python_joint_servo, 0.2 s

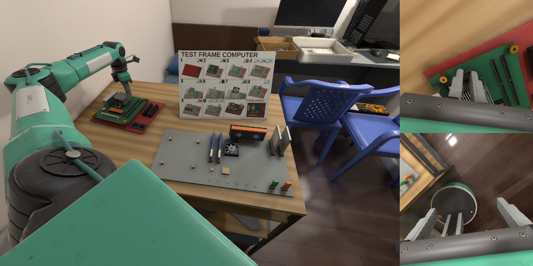R joints 113 56 -91 124 -69 98 -111, 442 -235 284, 0 0 -100, 0 -100 0, 110. L joints 57 81 -61 56 89 -84 -41, 463 826 59, 0 0 -100, -25 -97 0, 13. Torso joints 603. Base. Head 40 47. Camera 115 53 574, 52 44 -73, 64 -77 0
right.servo_j([1.974, 0.982, -1.592, 2.164, -1.207, 1.703, -1.937])
right.gripper.move(0.110)
left.servo_j([0.991, 1.421, -1.070, 0.980, 1.545, -1.462, -0.711])
left.gripper.move(0.013)
torso.move(0.603)
base.move(0.000, 0.000, 0.000)
head.move(0.697, 0.822)

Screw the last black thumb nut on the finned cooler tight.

left.servo_j([0.987, 1.425, -1.068, 0.987, 1.545, -1.454, -0.639])
left.gripper.move(0.028)
